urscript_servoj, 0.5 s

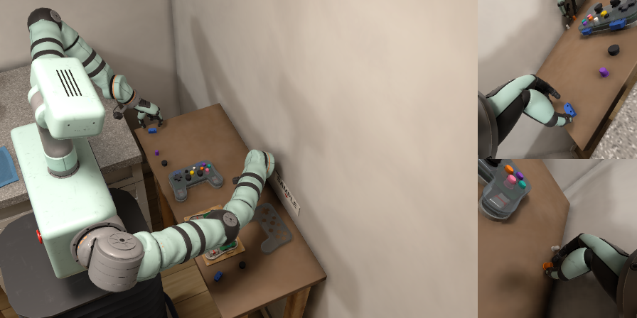R joints 67 4 -62 42 87 -49 -25, 560 98 26, 17 -5 -98, 26 97 0, 6, tips 13 26 105, 13 52 106, 6 37 62. L joints 61 101 -111 118 -14 -13 109, 328 422 39, 0 -1 -100, -96 29 0, 23, tips 12 -14 105, 13 -65 106, 5 -36 63. Torso joints 327. Base. Camera 4 -836 1452, 29 55 -78, 90 -43 3
servoj([1.1759, 0.0783, -1.0843, 0.7255, 1.5140, -0.8547, -0.4374]) # right
rq_move(235) # right
set_thumb([0.013, 0.026, 0.105]) # right
set_index([0.013, 0.052, 0.106]) # right
set_middle([0.006, 0.037, 0.062]) # right
servoj([1.0615, 1.7642, -1.9445, 2.0622, -0.2516, -0.2204, 1.9088]) # left
rq_move(181) # left
set_thumb([0.012, -0.014, 0.105]) # left
set_index([0.013, -0.065, 0.106]) # left
set_middle([0.005, -0.036, 0.063]) # left
set_torso([0.327])
set_base([0.000, 0.000, 0.0000])

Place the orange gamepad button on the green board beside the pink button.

servoj([1.1731, 0.0628, -1.0797, 0.6966, 1.5152, -0.8436, -0.4623]) # right
rq_move(255) # right
set_thumb([0.013, 0.036, 0.102]) # right
set_index([0.014, 0.041, 0.103]) # right
set_middle([0.006, 0.037, 0.059]) # right
rq_move(180) # left
